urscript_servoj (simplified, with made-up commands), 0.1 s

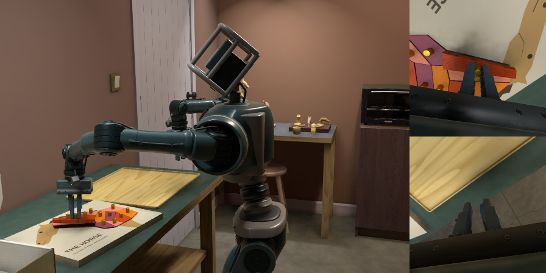R joints 100 74 -89 137 99 -95 -88, 302 -264 161, -1 -1 -100, -48 -88 1, 22. L joints 101 30 -117 79 -80 74 153, 543 197 68, 1 8 -100, 96 29 3, 12. Torso joints 425. Base. Camera -208 1517 616, 22 -96 -20, -98 -22 -2
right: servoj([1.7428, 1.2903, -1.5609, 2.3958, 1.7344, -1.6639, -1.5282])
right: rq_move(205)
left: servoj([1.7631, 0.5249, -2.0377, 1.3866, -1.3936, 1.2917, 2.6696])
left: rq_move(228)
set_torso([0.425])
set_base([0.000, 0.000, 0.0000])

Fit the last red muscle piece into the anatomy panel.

left: servoj([1.7549, 0.5091, -2.0537, 1.3909, -1.4227, 1.2827, 2.6891])
left: rq_move(255)
